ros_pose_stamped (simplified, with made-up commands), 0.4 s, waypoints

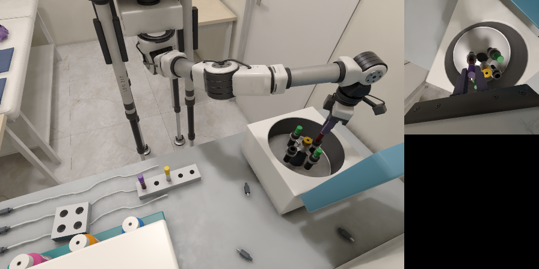R 705 438 229, 0 0 -100, 72 -70 0, 17. Base. Camera 1017 -130 775, -59 24 -77, 35 94 3
pose: {position: {x: 0.7054, y: 0.4378, z: 0.2293}, orientation: {x: -0.922, y: -0.388, z: -0.001, w: 0.001}}
gripper: {position: 0.0165}
base: {forward: 0.0000, left: 0.0000, turn_left: 0.000}

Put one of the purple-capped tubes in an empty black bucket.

pose: {position: {x: 0.7060, y: 0.4385, z: 0.1871}, orientation: {x: -0.921, y: -0.390, z: -0.003, w: -0.001}}
gripper: {position: 0.0286}
base: {forward: 0.0000, left: 0.0003, turn_left: 0.000}
